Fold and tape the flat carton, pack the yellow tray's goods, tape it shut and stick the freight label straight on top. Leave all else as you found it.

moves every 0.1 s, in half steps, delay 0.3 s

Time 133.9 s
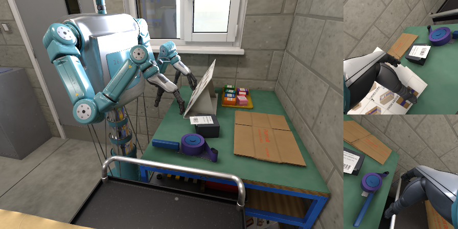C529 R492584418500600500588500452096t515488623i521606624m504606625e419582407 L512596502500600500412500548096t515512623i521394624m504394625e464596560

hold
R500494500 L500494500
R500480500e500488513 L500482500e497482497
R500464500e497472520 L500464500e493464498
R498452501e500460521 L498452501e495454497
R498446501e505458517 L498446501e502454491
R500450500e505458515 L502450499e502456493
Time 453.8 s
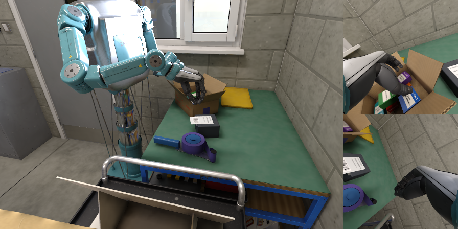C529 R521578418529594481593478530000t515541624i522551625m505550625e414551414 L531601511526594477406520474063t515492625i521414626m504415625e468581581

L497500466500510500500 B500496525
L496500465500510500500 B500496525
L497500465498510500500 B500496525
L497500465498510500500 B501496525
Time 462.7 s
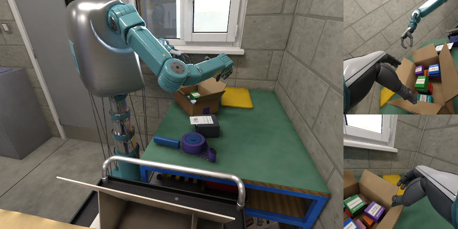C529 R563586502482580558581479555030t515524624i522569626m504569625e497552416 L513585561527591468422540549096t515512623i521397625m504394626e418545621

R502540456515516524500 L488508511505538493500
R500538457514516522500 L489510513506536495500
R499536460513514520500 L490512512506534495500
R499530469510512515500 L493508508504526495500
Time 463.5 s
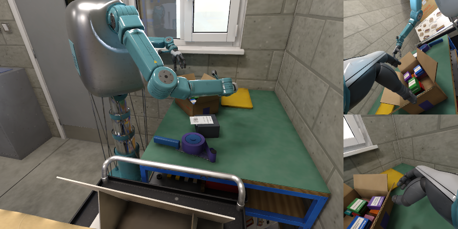C529 R563599485476558577595498531030t515524624i522569626m504569625e487558414 L508587566517591463461541582096t515512623i521397625m504394626e424547616

hold
R498508505 L503512496
R497520511 L504526491
R493532517 L505542484
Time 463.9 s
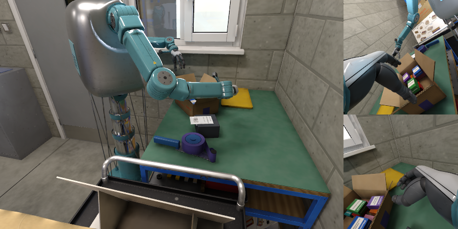C529 R563600484476557579595500530030t515524624i522569626m504569625e487559414 L507588566516591463464541584096t515512623i521397625m504394626e424547616

R491536525 L509550477
R486522534 L514538470
R483504541 L515518465
R480488544 L516498462e519496488
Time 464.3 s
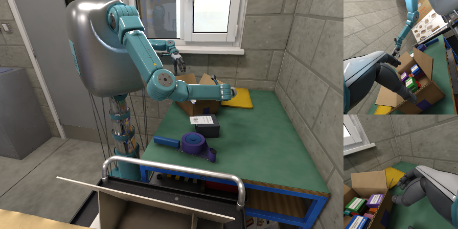C529 R562605486475557578595500530030t515524624i522569626m504569625e486561416 L508594564516591462464541584096t515512623i521397625m504394626e425549614

R479478547 L516486462
R479476547500498500500e507490492 L515482460
R480482549e510492497 L515486460
R479492551502496499500e509502509 L517492459503500501500
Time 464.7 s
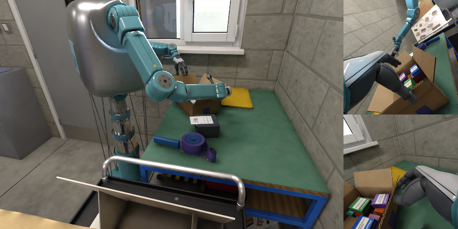C529 R559605495476557578595500530030t515524624i521569625m504569625e485563418 L512597557516591463464541584096t515513623i521397625m504394626e429551609

R478500552503494496500 L518498457504500503500
R478510552500492496500t502501501 L519508454509500504500t500498501
R478516550499494494500t503500501 L519516454514500506500t500497501
R480524544500498491500 L520526456517500507500
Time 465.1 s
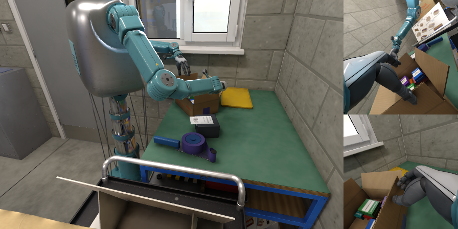C529 R554602505474557578595499532030t513524624i521569625m504569625e487562418 L515595548516592464464539585096t515514622i521397625m504394626e434550606

R480530540502502487500t503500500 L519532459517498507500t501496501
R484538531502502483500 L517538459519500506500t501496501
R487548523503500480500 L515544463520500508500
R493550513504494482500 L515548468518500509500
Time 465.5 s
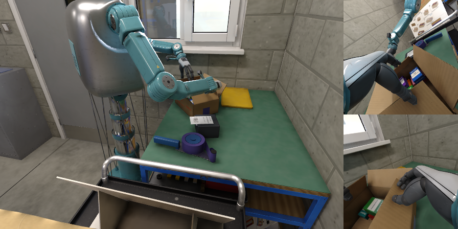C529 R550606515475558577593494535030t514524625i521569625m504569625e487565423 L519599539511596473462529588096t515514623i521397625m504394626e441548600

R497546506506490486500 L512552471518500509500
R499532503504492491500 L510554477517500507500
R500520500503494496500t498500500 L507554483517498507500t502497501
R499512498m500501501 L505544488514498506500
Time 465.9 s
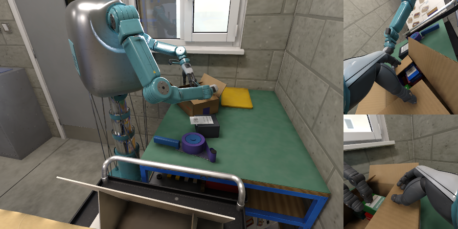C529 R548614519480559578591481537029t518525624i521569625m504569625e481572430 L522608533505599487461514591096t515512623i521397625m504394626e449547590

Rt497499500 L503530492511500503500
Rt497499500 L501516497
Rt497499500m500501500
Rt497499500 Lm500499500
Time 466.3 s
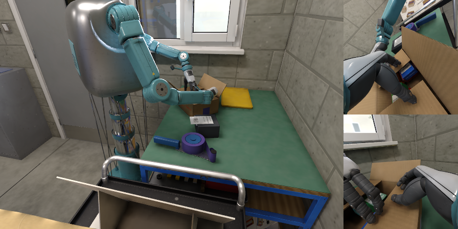C529 R548617520479557579589478540029t518525624i521569625m504569625e480575436 L523617530500600499460501592096t515512623i521397625m504394626e453547578

hold
Lm501499500
Rm500499500
Rt497498500 Lt502496500
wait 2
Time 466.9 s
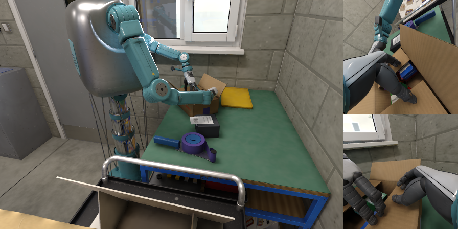C529 R548618520479558579589478540030t516525624i521569625m504570625e480575436 L523619530500600501461499592096t515512623i521397625m504394625e454546575

Rt497498500
Lm500499499
hold
Rt496498500 Lt501498501
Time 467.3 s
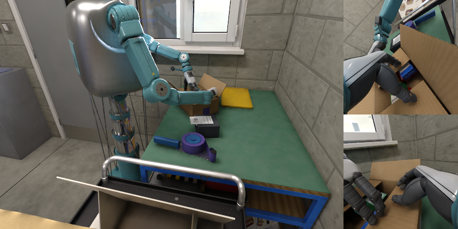C529 R548618520479558579589478540030t516525624i521569625m504569625e480575436 L523619530500600501461499592096t516510622i521396625m504393625e454547575

Lm500501500
Lm500501501
R502502499499500498500
hold
R502494499 Lt501498500
R500480500
R503460501498498496500
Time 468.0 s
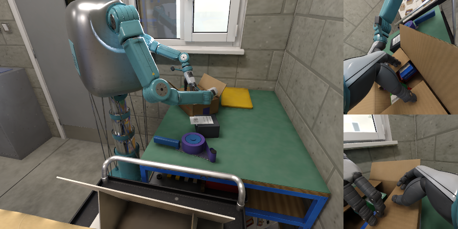C529 R548618520479558579589478540030t515524624i521569625m504569625e480575436 L523619530500600501461499592096t516510623i521396625m504394625e454546575

R507438505495494491500t502501500 Lt500498500
R513422511493488486500t503501500
R515418517488482481500e552456470 Lm499500500
R520420517486480478500
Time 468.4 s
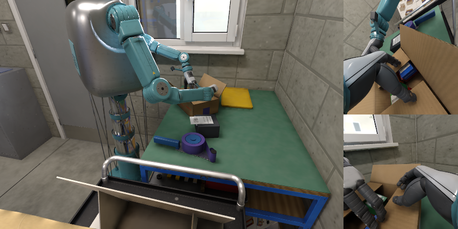C529 R548612520480559578588477541031t512523624i521569625m504569625e480573433 L523619530500600501461499592096t516509623i521396625m504394625e454547575

R520424517485478476500
R521432518484478474500
R521440518484478474500
R521452518485478476500 Lt500498501
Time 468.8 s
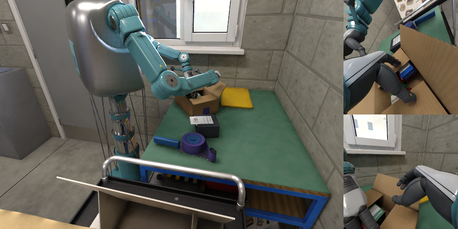C529 R552596522480569569578469554030t515524624i521569625m504569625e490565427 L523619529500600500461500592096t516509622i521396625m504394625e454546575

R520464517485478476500 Lm500499500
R521474518485478476500
R519482519485478476500 Lt499498500
R519488519485478476500
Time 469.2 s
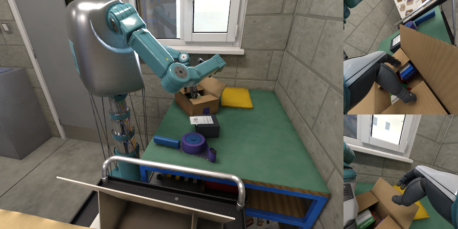C529 R556584526483580558562463569030t515524624i521569625m504569625e500559429 L523619529500600500461500592096t516509623i521396625m504394625e454546575

R518492518484478474500
R518492518484478474500
R519492519483478475500
R521492518485480476500
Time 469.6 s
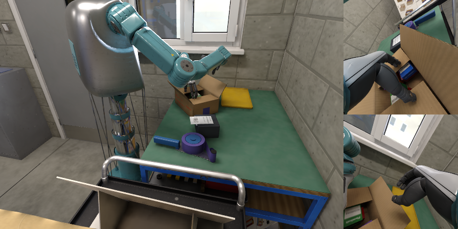C529 R560581529490588546543462582030t515524624i521569625m504569625e507555435 L523619529500600500461500592096t516509623i521396625m504394625e454546575

R518494518485480476500
R518502518484478474500
R518508518484478474500
R518516518485478476500
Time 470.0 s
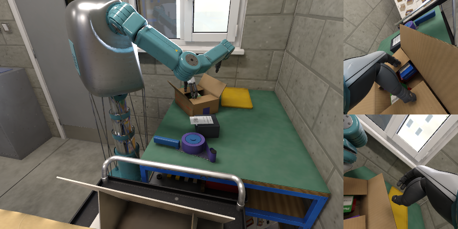C529 R565580533500594535522466591030t515524624i521569625m504569625e512551442 L523619529500600500461500592096t516509622i521396625m504394625e454546575

R518528518483480477500
R518540518483480475500
R518550518484478474500
R517556516485478476500 Lm499499499
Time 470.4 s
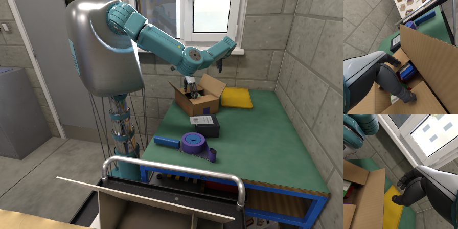C529 R569582536512596525501474597030t515524624i521569625m504569625e515548450 L523619529500600500461500592096t516509622i521396625m504394625e454546575

R515562517485480476500
R508558511486482478500
R495548503491486482500 Lm499499500
R478534493494492489500
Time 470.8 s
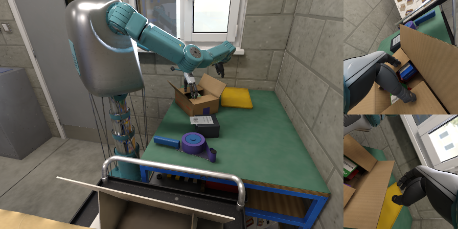C529 R573593539526595517482487598030t515524624i521569625m504569625e516548458 L523619529500600500461500592096t516509622i521396625m504394625e454546575

R466514486497496495500 Lm500499501
R457496482
R450490478t501501500
R448492478499500503500
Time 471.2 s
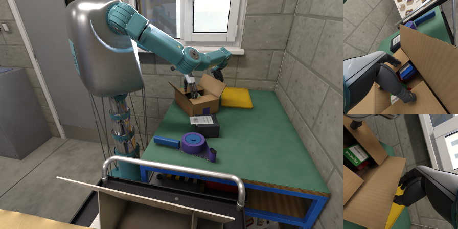C529 R571601540535593514473495596030t514524624i521569625m504569625e515550461 L523619529500600500461500592096t516509622i521396625m504393624e454546575

R448498478498500505500t502501500e491504448
R450506478498500510500
R454516481496502518500
R462524484494500523500
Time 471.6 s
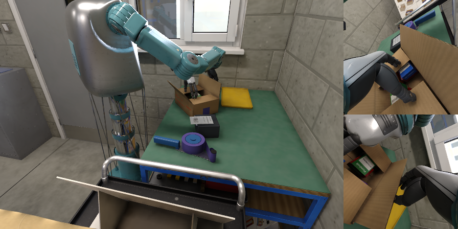C529 R561599536535593514473496596030t514524624i521569625m504569625e512553450 L523619529500600500461500592096t516509622i521396625m504394625e454546575

R468532485492500531500
R474538489489498535500t502500501
R479542491487498536500
R483546493489496531500 Lt499499500
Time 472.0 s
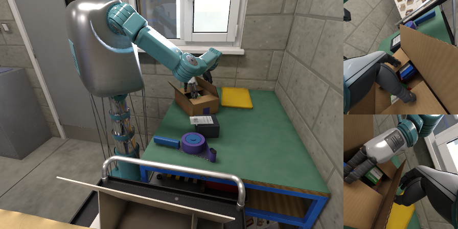C529 R552602532523597511474496596029t514525624i521569625m504569625e511553445 L523619529500600500461500592096t516509622i521396625m504393625e454547576

R485546492491496525500t503499500
R485546492494496519500
R484540495498498510500t504499500
R484532495502500504500
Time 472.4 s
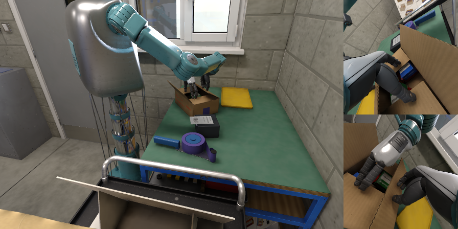C529 R547610530501600503473497596029t514525625i521569625m504569625e512554451 L523619529500600500461500592096t516509622i521396625m504393625e454547575

R488524495503500501500t505499500
R493516495
hold
Rt504498501
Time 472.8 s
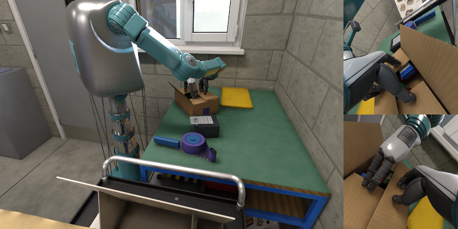C529 R544616529495600502471496596029t515525624i521569625m504569625e511556454 L523619529500600500461500592096t516509622i521396625m504393625e454547576

hold
hold
Rt504497501
hold
hold
hold
Lm501500500
Rt505496501
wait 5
Rt505496501
Lt499497502i500501500
L500492500t499487503i500506501m500506500
Rt505495502 L500478500t499489502i500511500m500512500e502486521
L492452502501500497500t500493500m500512500e499476550
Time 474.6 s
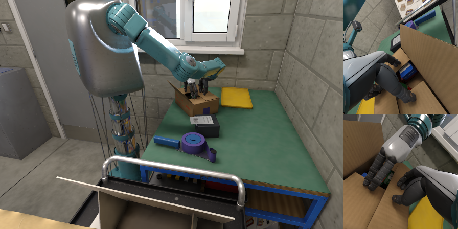C529 R544616529496600503471496596029t515525624i521569625m504569625e510556454 L523619529500600500460500592096t516509622i521396625m504394625e454547575

Rt505495501 L481426503503500492500t500498499i500505498m500512500e492466579
L464418505507500483500t500498500i500500499m500505500
L445424504509500479500t500498500i500501500m499500500
Rt504495501 L432434504511502474500t500491501i500506501m500501500
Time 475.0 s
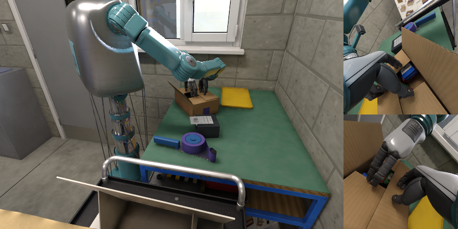C529 R544616529496600503471496596029t515525625i521569625m504569625e511556454 L523614529501600501460500592078t515498625i521408626m504404625e454544581

L422448502512502471500t500498500i500502500m500501500
L416466503513502468500t500494500i500505500m500504500
L416486503514500466500t500503500i500499500m500502500
R495514496 L417506505514500466500t500503500m500501500
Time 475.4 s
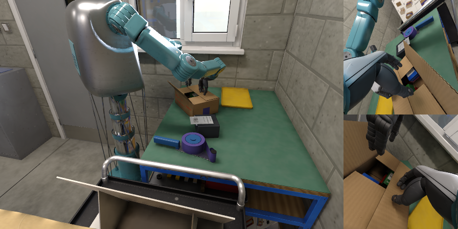C529 R544616529496600503471496596030t515524625i521569625m504569625e510556454 L513598531517598508460499592071t515495625i521410625m504408625e449535600

L419528504514500466500
L426542505515500468500
Rt504495500 L445552506512500471500
L472548512510502477500
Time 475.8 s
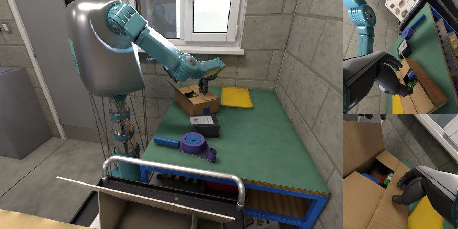C529 R544616529496600503471496596030t515524625i521569625m504569625e510556454 L496594532540590517461500592068t515494625i521412626m504411625e437540611

L507532517507502487500
L533510519
L546492519
L549482520499500498500
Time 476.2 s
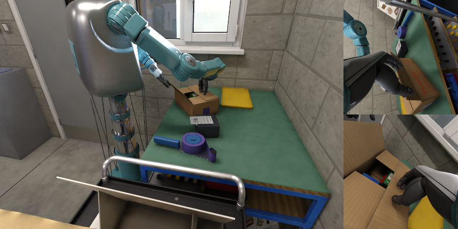C529 R544616529496600503471496596030t515524624i521569625m504569625e510556454 L485603534558578524461500592069t515495625i521411626m504411625e423553612

L552480522501498497500
Rt504496502 L552484522504498495500
L551494521506496490500m499500500
L551504521510494484500
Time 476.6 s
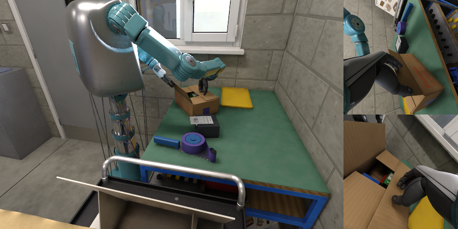C529 R544616529496600503471496596030t515524624i521569625m504569625e510556454 L493602538559577525461500592069t515495625i521411626m504411625e425550613

L549516520515494481500
L545522517519496481500
L537526515522504482500
L532524513523514483500
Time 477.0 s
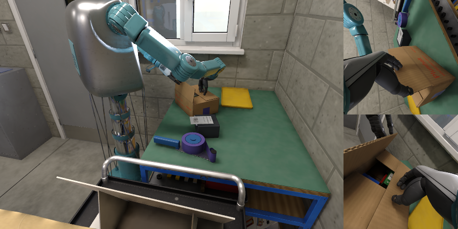C529 R544616529496600503471496596030t515524625i521569625m504569625e510556454 L503601543564571529459499591070t515495625i521411626m505411625e428549612

L527524513521524484500e508492503
L526524516516530487500e507484510
Rt504496500 L525524518511534490500i500498500
L525526518504536495500
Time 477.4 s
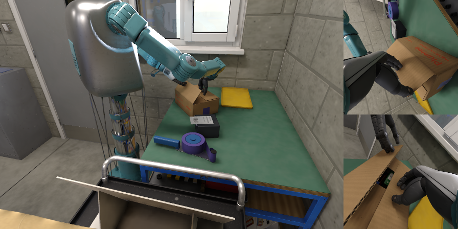C529 R544616529496600503471496596030t515524625i521569625m504569625e510556454 L511605546574557536462491592069t515495625i521412626m504411625e429552608

L527528517497536499500i501499499
L528528515492536502500
L525530514487534500500i502499500
L522532511482530500500
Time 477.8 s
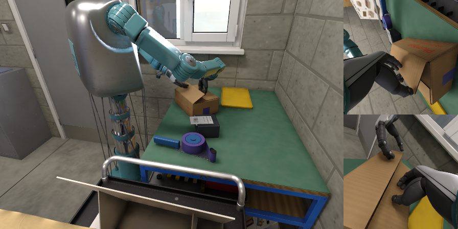C529 R544616529496600503471496596030t515524624i521569625m504569625e510556454 L516608548585548521484486598070t515496625i520411626m504411625e430549611

L515536508480524501500i502500501
L512532505482520500500
Rt504497501 L506524503484514499500i503501500
L503516501491508500500i503501500
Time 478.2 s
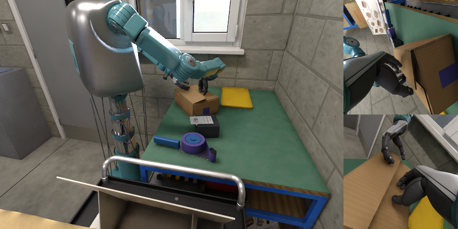C529 R544616529496600503471496596030t515524624i521569625m504569625e510556454 L521614550587549494509495599071t515496625i520410625m504411625e431550609

L502512499
Lt503500500
hold
Lt504500500i504502501
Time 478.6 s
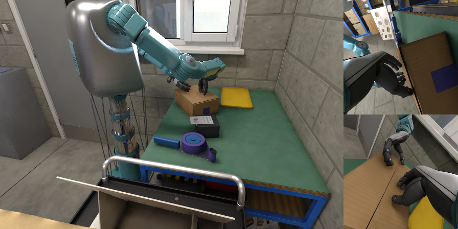C529 R544616529496600503471496596030t515524624i521569625m504569625e510556454 L523617550586546479521507598071t513496624i520410625m504411625e432555603

R498508496t504491501i500505500m500505500
R497496495501502502500t504484501i500510500m500510500 Lt505500500
R498482492503506501500t503483501 L499512498501498502500
R500466487503512501500t500489500m500506500 Lt506500500
R500466478503520501500t497501500 Lt506499500i504502500
R499478469504528500500t497505499
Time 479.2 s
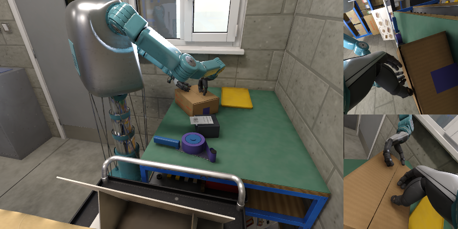C529 R544616528495600502471496596041t518518625i522574626m504574626e510556453 L523617550586546478521507597071t513496624i520410625m504411625e432555603

R500492462505534502500t497506499 Lt507499500i504502500
R498496458505538502500 L500512500
R498496458504538500500 Lt507498501i504502501
R497496459504536500500 Lt507498501
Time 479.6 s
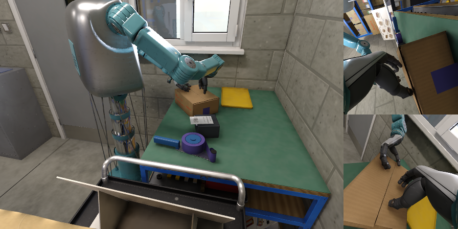C529 R543610524496600505485494599053t516511625i522579625m504579626e509556442 L523617550586546478521507597071t513496624i521410625m504411625e432555603

R497496459505536502500 Lt508498501
R499496460505536502500
R499498460504538500500
R498498458504538500500
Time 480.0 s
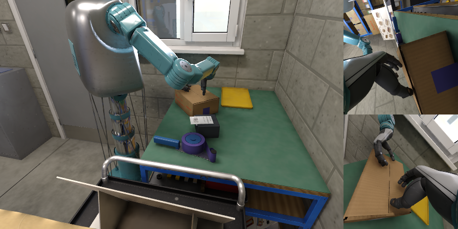C529 R542609515498600509512491599050t515514624i522579625m504579626e503555428 L523617550586546478521507598071t514496624i521410626m504411625e432555603

R497498459504536500500
R497496459504536500500 Lt508499500
R498496461503536501500 Li503503500
R499498460503536501500 Lt509498500
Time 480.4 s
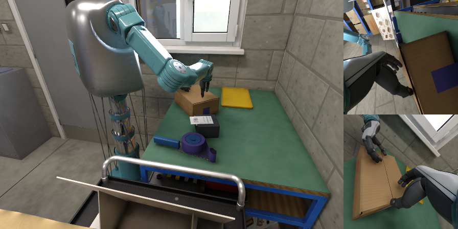C529 R542608507501599513538487591050t515514624i522579625m504579626e497553417 L523617550586546478521507598071t514496624i521410626m504411625e432555603

R498498461504538500500e458504472
R497498459505538502500e454508477 Li503503500
R497496459504536500500
R498498461504536500500
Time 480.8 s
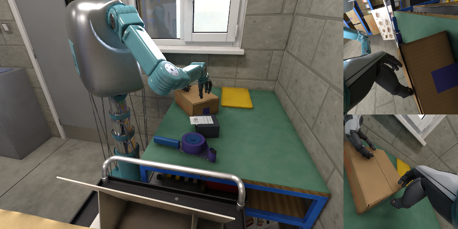C529 R541606498505599515561485578050t515514624i522579625m504579626e489553410 L523617550586546478521507598071t514496624i521410625m504411625e432555603

R498498461504538500500
R498496461503538501500
R497496459503536501500 Lt510498500
R498498461504536500500
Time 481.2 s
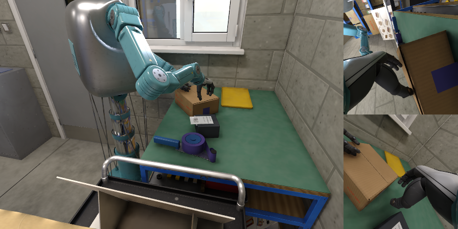C529 R540605489509598517579482558050t515514624i522579625m504579626e479555405 L523617550586546478521507598071t514496624i521410625m504411625e432555603

R499498460504538500500
R498496461503538501500 Lt510497501i502504501
R498498461503536501500
R498498462502536499500
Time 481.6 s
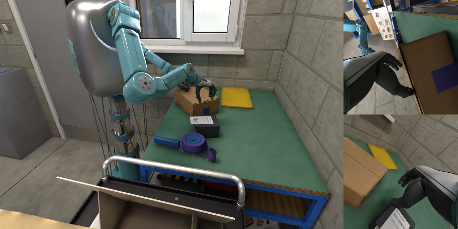C529 R540604481513598518592481534050t515514624i522579625m504579626e467560406 L523617550586546478521507598071t515496624i522410625m504411625e432555603

R499498467502532499500
R499498476503522501500e478510509
R502500486503512501500e490502503
R502500495500506500500e496502502
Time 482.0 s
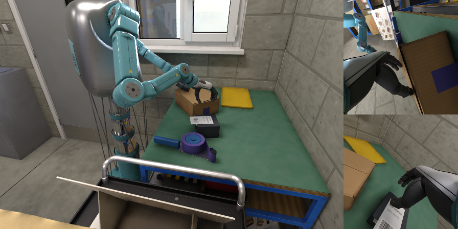C529 R539604472518597516598481507050t515514624i522579625m504579626e456566410 L523617550586546478521507598071t515496625i521410626m504411625e432555603

Li502504500
Lt511497500
R503502501
hold
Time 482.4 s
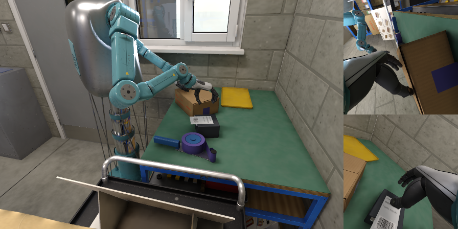C529 R539603468520597515598481496050t515514624i522579625m504579626e453567411 L523617550586546478521507598071t515496625i521410626m504411625e432555603

L499514498 B500501499
L500514496 B500503499
L502514495t511496500 B501504498
L501514493499498503500 B501505498
L502514490 B501507497
